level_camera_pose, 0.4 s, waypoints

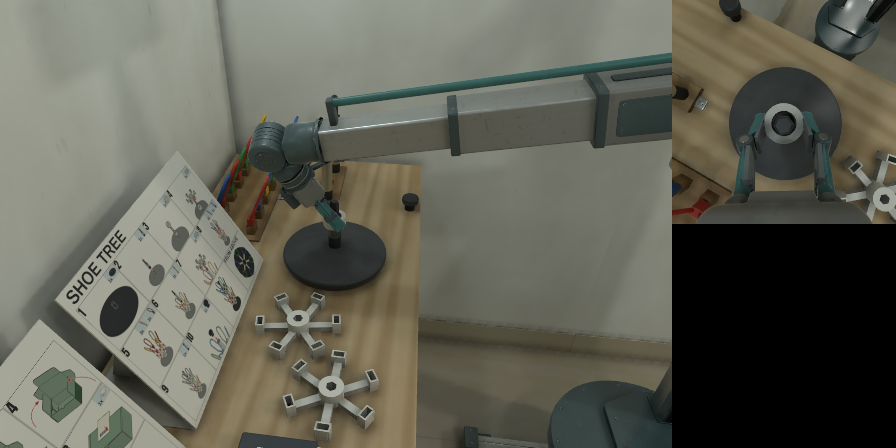R -10 640 910, 51 84 20, 38 -1 -93, 44. Base. Camera 749, 0 59 81, 100 1 0
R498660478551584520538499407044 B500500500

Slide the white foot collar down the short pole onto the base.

R498663477548584526549499413035
